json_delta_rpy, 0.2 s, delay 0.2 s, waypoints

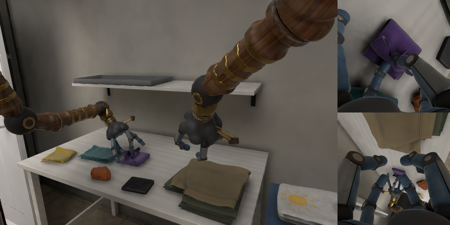R 481 -366 230, 54 30 -79, -55 83 -6, 46, tips 0 -33 179, 33 0 179, 0 33 179, -33 0 179. L 674 77 48, 2 -62 -79, 3 -78 62, 2, tips 0 1 177, 115 0 177, 0 -20 175, -115 0 177. Base. Camera -216 -629 545, 85 45 -25, 46 -89 -3

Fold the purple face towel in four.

{"right": {"position": {"x": 0.6, "y": 0.7, "z": 0.0}, "rotation": {"roll": -0.5, "pitch": -0.3, "yaw": -0.1}, "thumb": {"thumb_x": 0.0, "thumb_y": -0.1, "thumb_z": 0.0}, "index": {"index_x": -0.1, "index_y": -0.2, "index_z": -0.3}, "middle": {"middle_x": 0.1, "middle_y": 0.4, "middle_z": 0.3}, "ring": {"ring_x": -0.6, "ring_y": 0.0, "ring_z": 0.2}}, "left": {"position": {"x": -1.4, "y": 4.3, "z": 3.0}, "rotation": {"roll": 0.6, "pitch": 0.0, "yaw": 0.0}, "grip": 0.26, "thumb": {"thumb_x": 0.0, "thumb_y": 34.8, "thumb_z": 2.0}, "index": {"index_x": 25.0, "index_y": 0.0, "index_z": -15.0}, "middle": {"middle_x": -1.0, "middle_y": -20.6, "middle_z": 3.7}, "ring": {"ring_x": -25.0, "ring_y": 0.0, "ring_z": -15.0}}, "base": {"forward": -0.1, "left": 0.3, "turn_left": 0.0}}
